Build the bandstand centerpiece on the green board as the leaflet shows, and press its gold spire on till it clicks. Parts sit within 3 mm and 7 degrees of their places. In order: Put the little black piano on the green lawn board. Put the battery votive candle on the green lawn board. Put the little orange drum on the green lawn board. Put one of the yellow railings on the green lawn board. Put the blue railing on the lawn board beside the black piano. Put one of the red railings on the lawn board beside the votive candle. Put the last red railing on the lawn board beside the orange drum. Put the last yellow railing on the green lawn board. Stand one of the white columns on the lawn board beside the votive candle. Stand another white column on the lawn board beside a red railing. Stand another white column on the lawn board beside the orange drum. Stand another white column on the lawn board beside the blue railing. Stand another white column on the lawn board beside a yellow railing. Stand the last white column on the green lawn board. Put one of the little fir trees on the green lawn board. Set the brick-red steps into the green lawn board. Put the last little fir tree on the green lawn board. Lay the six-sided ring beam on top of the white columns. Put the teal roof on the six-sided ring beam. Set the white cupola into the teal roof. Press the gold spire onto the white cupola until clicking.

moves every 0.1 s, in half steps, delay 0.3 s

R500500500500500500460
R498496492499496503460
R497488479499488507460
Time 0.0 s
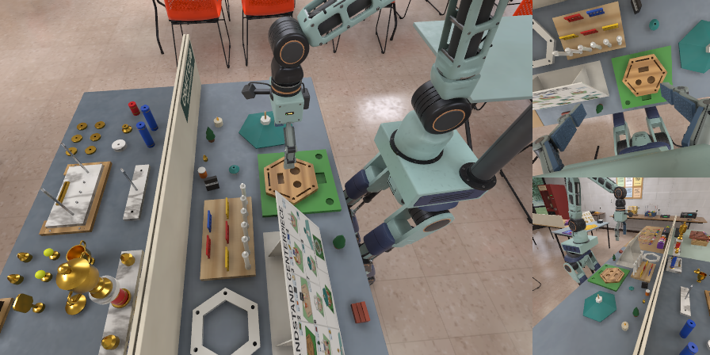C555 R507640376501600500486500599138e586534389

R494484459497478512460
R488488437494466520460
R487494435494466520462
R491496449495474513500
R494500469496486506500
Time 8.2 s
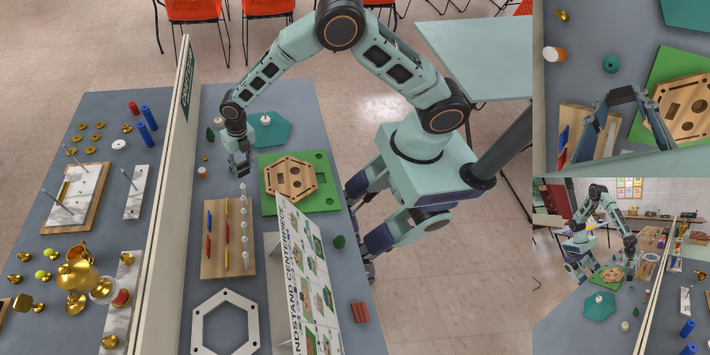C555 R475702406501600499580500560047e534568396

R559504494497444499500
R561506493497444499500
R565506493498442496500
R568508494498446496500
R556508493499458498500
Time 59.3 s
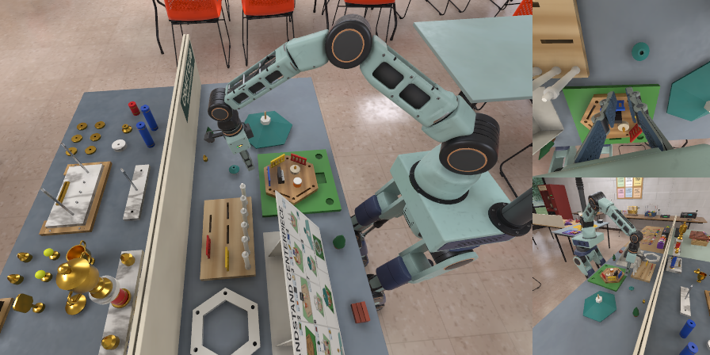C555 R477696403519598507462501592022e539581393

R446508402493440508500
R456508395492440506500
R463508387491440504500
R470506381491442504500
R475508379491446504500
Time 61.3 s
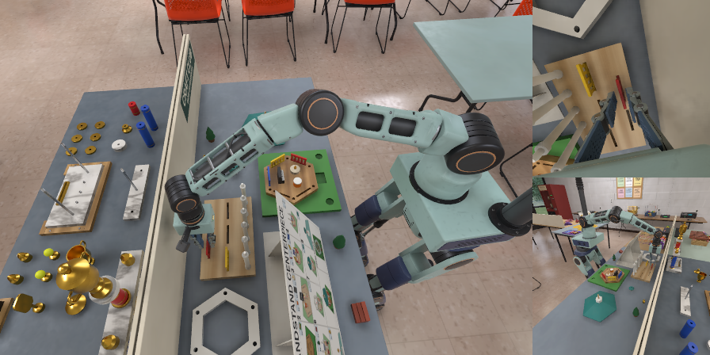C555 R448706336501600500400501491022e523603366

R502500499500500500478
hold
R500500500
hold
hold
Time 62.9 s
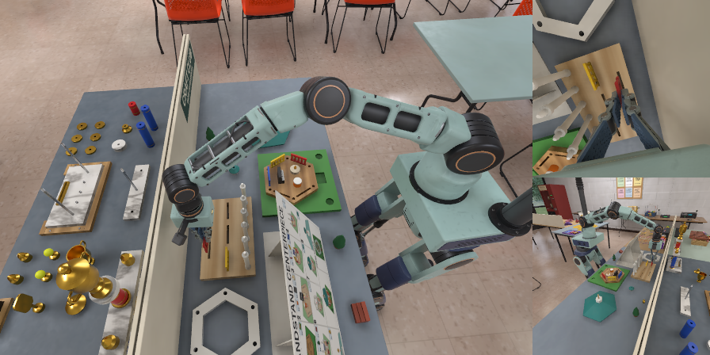C555 R449697336500600500400500496004e525595367

R589428555502530499500e580400542
R601446562502530499500
R608464568503532501500
R611476569503532501500
R613482570502532499500
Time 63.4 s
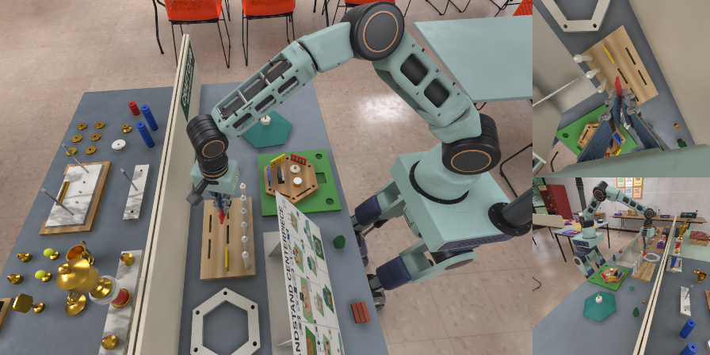C555 R468669349497600502403497523004e543566377

R613488570502534499500
R613498570502534499500
R611512569504532498500
R605534565504530498500
R596556561504530500500
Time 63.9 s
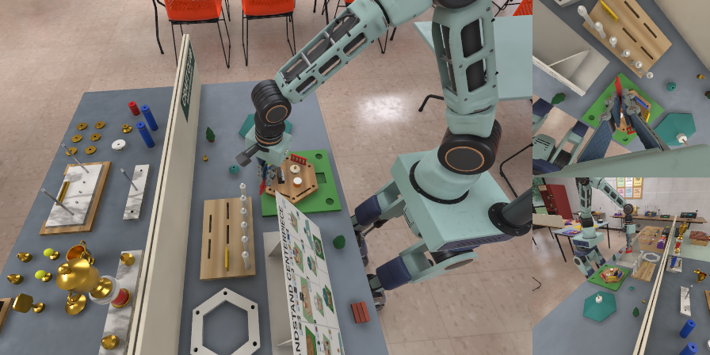C555 R499663367496600505414494551004e570545380

R580584550504528500500
R559604536502526499500
R537614522502524499500
R521610512503520501500e414546515
R511586504503512501500
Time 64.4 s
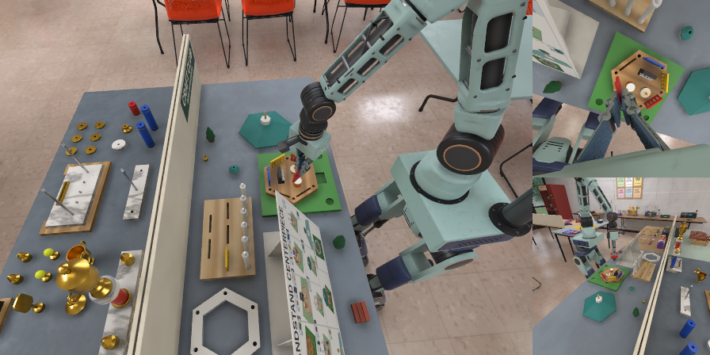C555 R523675382497600509430491571004e582539377

R504558500503508501500
R500528500
hold
hold
hold
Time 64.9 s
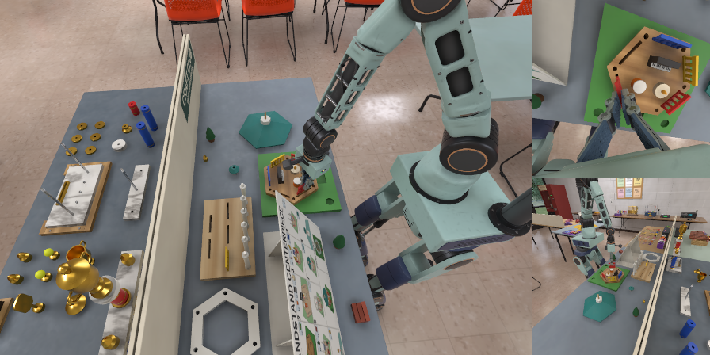C555 R529701385499599511443491582004e563549380

R500504500
R498508501
R498510501
hold
R504504498
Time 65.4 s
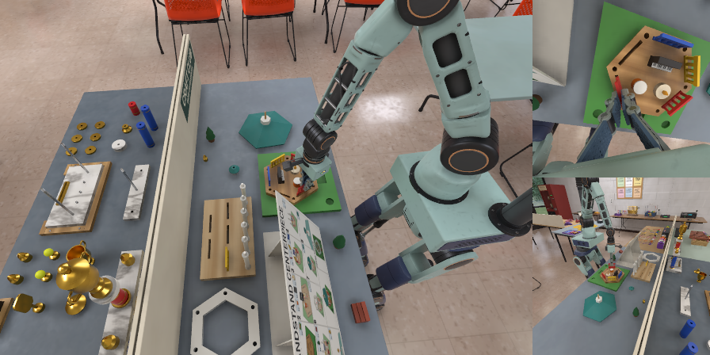C555 R529702385498599511443490581004e562550379

R503502496
R499502498496500495500
R495502503490500494500
R496504506485500496500
R500506509484500499500
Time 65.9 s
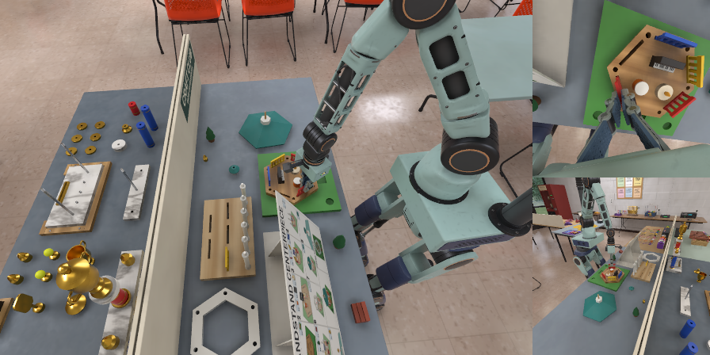C555 R529703385499599511443490582004e560551379

R501504506489500501500
hold
R498500501
hold
hold
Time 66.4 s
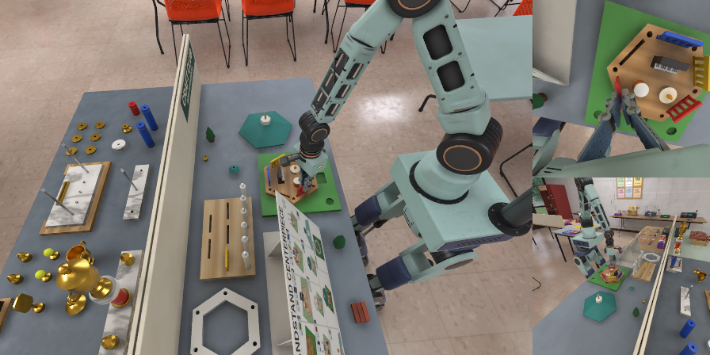C555 R528704386501600499443501582004e563554393

hold
R498508501
R498516501
R501516502
R501510502500500500510
R500504500500500500509
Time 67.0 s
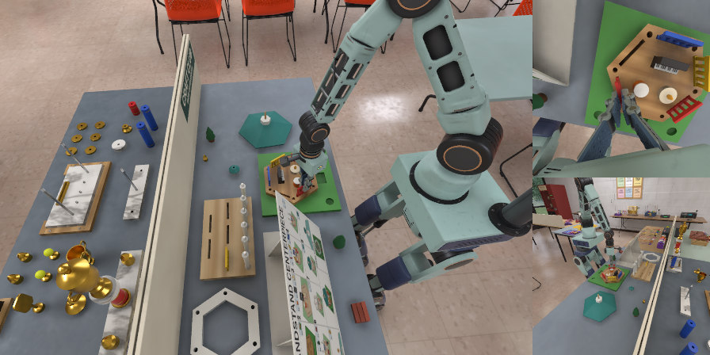C555 R528705386501600500443501582004e563554393

R500502500
hold
R500498500
R500490500
R500480500
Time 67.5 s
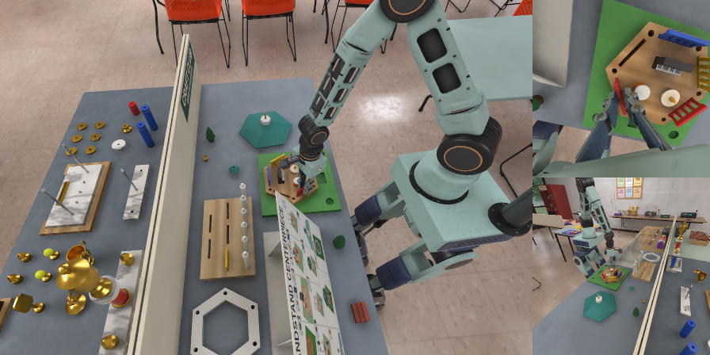C555 R528707386501600500443501582015e561556393

R500468500
R500456500500502500507
R494434496500514500500
R482414491500528500500
R459410480500540500500
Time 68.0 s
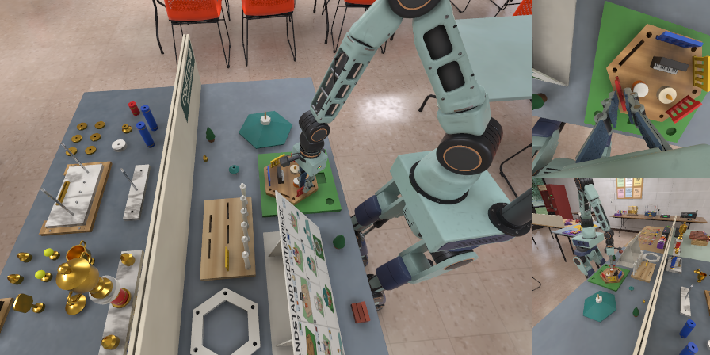C555 R528703386501600500443501582015e564553392

R435414467500548500500
R414434455499554498500
R402454447497558499500e460514481
R397476447498560501500e442526486
R397488447500560500500
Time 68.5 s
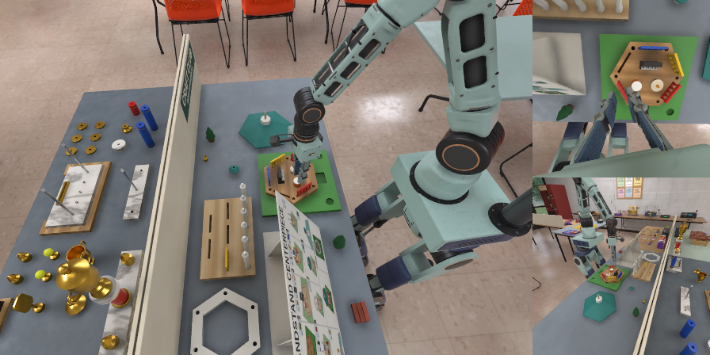C555 R520682383501600501468500595022e575544385

R401496446500560500500
R403500447501560502500
R406500443499562503500
R411500439499562503500
R416500432501560502500
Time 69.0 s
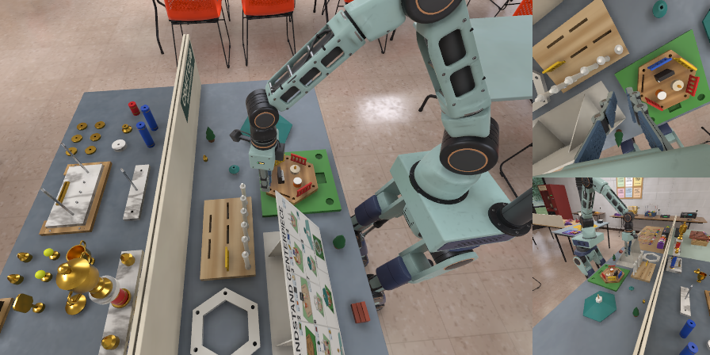C555 R495675370502600500518500598022e560550378

R423502422501560502500
R442502406501560502500
R462508398501560502500
R481534400500558504500
R494568414499554503500e478536449
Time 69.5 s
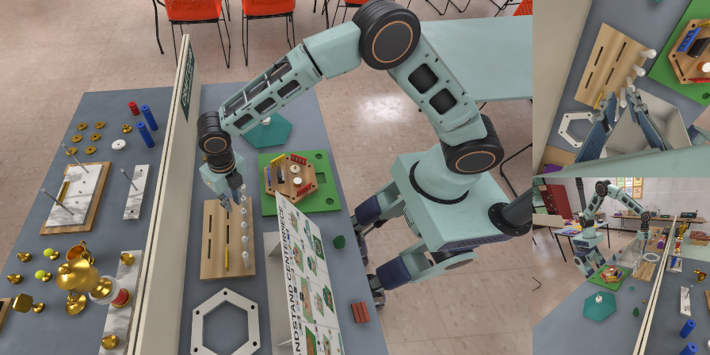C555 R469675351502600500573498568022e543563365

R502590444501548502500e475544461
R501596471501540502500
R499576489499528503500
R499550498498518501500
R500524500498508501500
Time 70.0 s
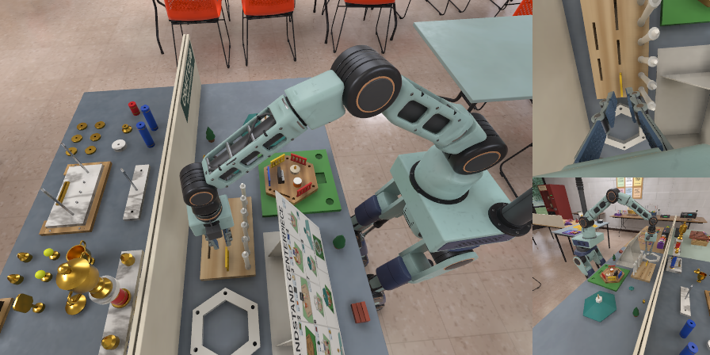C555 R464688327502600501597498523022e536574349

hold
hold
hold
R501522502
R501542502
